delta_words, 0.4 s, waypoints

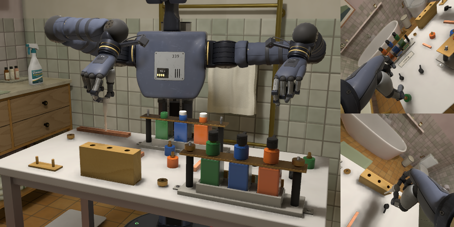R -189 225 1054, -1 100 -1, -40 -1 -92, 9, tips 18 29 107, 18 63 108, 6 45 63, -10 42 57, -22 41 52. L 328 235 1090, 0 100 0, 61 0 79, 36, tips 15 -12 112, 15 -82 113, 6 -43 74, -10 -40 66, -21 -39 60. Base. Camera 1277, 0 24 97, 100 0 0

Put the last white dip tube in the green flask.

R right 62 up 10 away 77 ccw 1 close 9t500507496i502489494m500500501r500502499l500500499 L right 1 open 1t499500499i500500499m500500499r500500500l500500500 B500500500
